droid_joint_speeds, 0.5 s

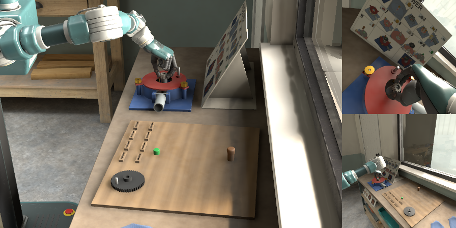R joints 105 10 -111 99 64 -74 102, 548 98 81, -1 1 -100, 100 -9 -1, 18, tips 14 29 125, 24 62 125, 6 62 125, -10 43 56, -22 41 51. Torso joints 601. Base. Camera 620 -1741 906, -2 88 -47, 100 1 -3

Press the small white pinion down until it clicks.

[0.00, 0.00, 0.00, 0.00, 0.00, 0.00, 0.00, 0.66, 0.002, -0.013, 0.000, 0.000, 0.017, 0.000, 0.000, 0.016, 0.000, 0.001, -0.005, 0.011, 0.001, -0.004, 0.010, 0.000, 0.000, 0.000, 0.000]
